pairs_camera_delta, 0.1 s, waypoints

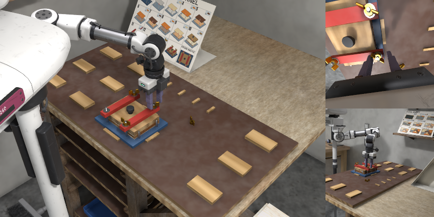R -29 -22 1391, 0 77 63, 64 -48 59, 40. Base. Camera 1837, 0 -77 -63

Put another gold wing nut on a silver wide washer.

position x=-11 y=-13 z=+13 rotation rx=+0.1 ry=-1.9 rz=-1.2 grip=+1 | base forward=+0 left=+0 turn_left=+0.0
